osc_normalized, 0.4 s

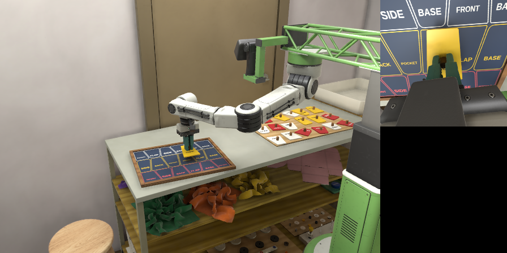R 533 466 62, 0 -1 -100, 0 -100 1, 12. Base. Camera -736 1030 762, 84 -38 -39, -42 -91 -3

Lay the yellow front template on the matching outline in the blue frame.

[-0.041, 0.090, -0.053, 0.002, -0.008, 0.000, 1.00, 0.000, 0.000, 0.000]
